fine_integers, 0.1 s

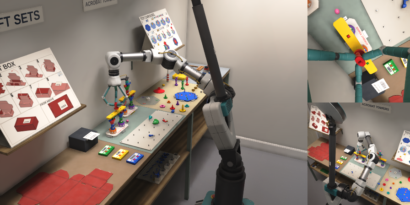R 697 47 140, -6 7 -100, -41 91 9, 16, tips 0 -14 167, 13 7 167, -13 7 167. Camera -229 1682 1002, 35 -84 -40, -92 -39 0
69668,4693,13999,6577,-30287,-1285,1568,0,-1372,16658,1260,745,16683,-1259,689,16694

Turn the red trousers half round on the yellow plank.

69640,4762,13292,6862,-30294,-1325,73,0,-1090,16512,771,520,16480,-862,489,16505
